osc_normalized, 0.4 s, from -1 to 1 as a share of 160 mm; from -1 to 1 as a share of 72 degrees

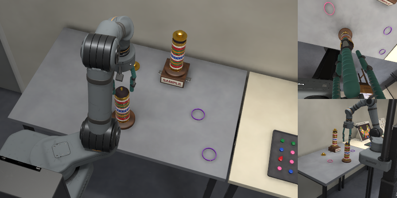R 448 -87 230, 1 1 -100, 86 -51 0, 65. Base. Camera -396 -417 1388, 57 15 -81, 29 -96 3

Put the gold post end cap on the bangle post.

[0.395, 0.064, 0.144, -0.005, -0.007, 0.000, 0.19, 0.000, 0.000, 0.000]
